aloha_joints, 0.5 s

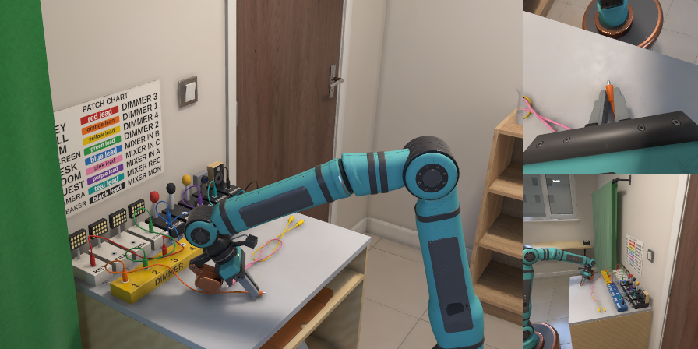R joints -51 10 105 -4 99 -6, 411 413 21, -30 -48 -83, -84 54 0, 12. Camera -710 1126 949, 76 -50 -41, -54 -84 2
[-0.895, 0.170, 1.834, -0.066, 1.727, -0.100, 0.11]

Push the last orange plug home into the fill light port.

[-0.855, 0.099, 1.735, -0.028, 1.528, -0.123, 0.00]
